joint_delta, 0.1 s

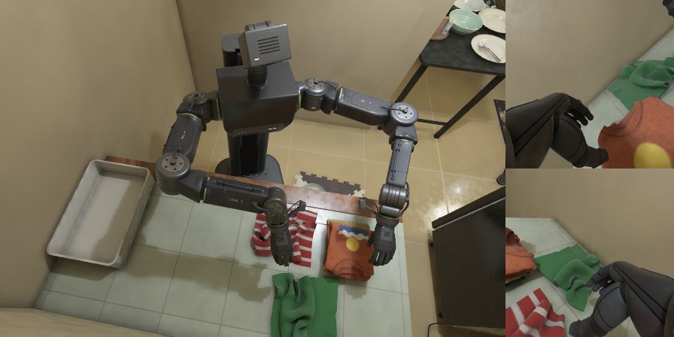R joints 106 21 -101 94 68 -68 87, 582 10 1013, 1 17 -98, 100 -7 0, 56, tips 12 5 105, 17 73 105, 4 73 105, -10 75 102, -23 75 92. L joints 96 62 -98 94 76 -36 22, 635 279 994, 26 -9 -96, -91 32 -28, 46, tips 13 -10 105, 17 -69 105, 3 -69 105, -11 -69 102, -23 -71 92. Torso joints 673. Base. Camera 738 -148 1909, -45 10 -89, 17 99 2

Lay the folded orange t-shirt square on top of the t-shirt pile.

R499500499500498501501501t500500500m500500500l500500500 L469578513602381569594501t500500500i500500500m500500500r500500500l500500500 T501 B500500500
